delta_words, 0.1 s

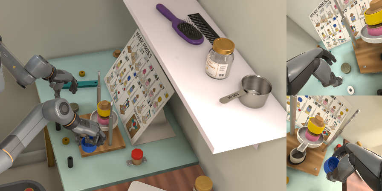R -107 1253 1074, 0 100 0, 99 0 15, 51, tips 17 13 124, 27 81 125, 6 81 125, -13 40 60. L -228 1267 1342, 0 100 0, -72 0 -69, 55, tips 17 -11 124, 27 -82 125, 6 -82 125, -13 -40 66. Base. Camera 1350, 5 68 73, 100 -8 0

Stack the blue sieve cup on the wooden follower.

R left 19 up 30 away 41 ccw 9 close 14t501512499i499494500m500494499r500500498 L right 0 close 1t500500500i500499500m500500500r500500500 B500500500
